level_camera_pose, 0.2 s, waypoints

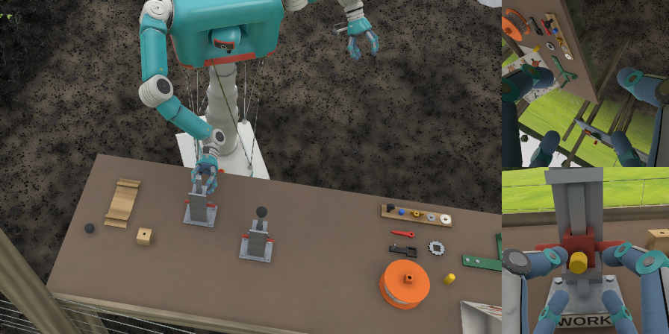R -92 1550 957, -15 4 -99, -66 74 13, 47, tips 0 -29 123, 28 0 123, 0 31 124, -31 0 123. L 486 1266 1375, 37 70 -61, -35 71 61, 74, tips 0 44 123, 43 0 123, 0 -43 123, -43 0 123. Base. Camera 2458, 4 83 56, 100 -5 0
R477888489485504401434574513047t500500500i500500500m500500500r500500500 L622816594537570439465571561074t500500500i500500500m500500500r500500500 B500500500

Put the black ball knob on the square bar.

R469887497484515402450584521052t500497500i504500500m500503500r497500500
